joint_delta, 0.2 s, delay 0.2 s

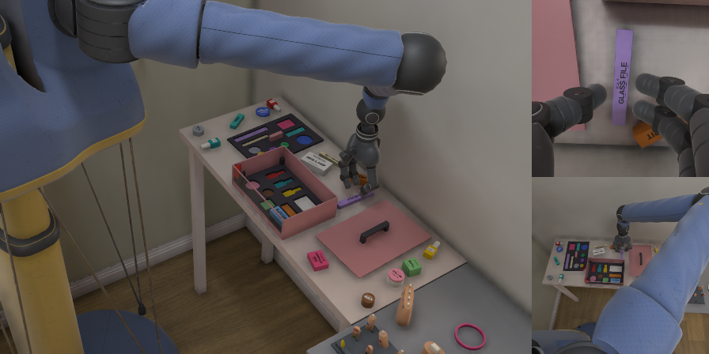R joints 85 45 -123 94 -54 -6 57, 722 -360 60, 0 0 -100, 16 99 -1, 27, tips 0 -25 177, 15 24 178, -15 24 178. Torso joints 930. Camera -453 -1245 1325, 51 56 -65, 76 -65 4

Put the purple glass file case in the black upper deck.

R500499501500500499501499t500500500i500500500m500500500
